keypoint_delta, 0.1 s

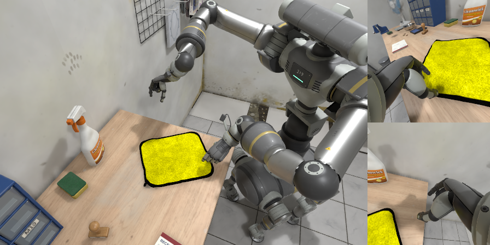R -124 592 747, -22 92 -32, -77 4 63, 33, tips 13 8 105, 13 71 106, 5 36 62, -8 34 55, -18 33 50. L 86 728 537, -33 90 27, 64 0 77, 26, tips 10 -12 104, 12 -64 105, 5 -37 62, -8 -34 55, -18 -33 50. Camera 1653, -1 71 71, 100 1 0

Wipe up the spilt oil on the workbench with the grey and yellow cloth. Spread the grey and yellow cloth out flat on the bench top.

R500500500504500498497500503t500500500i500500500m500500500r500500500l500500500 L502462484497499496503499503t502500500i500498500m500501500r501500500l500500500
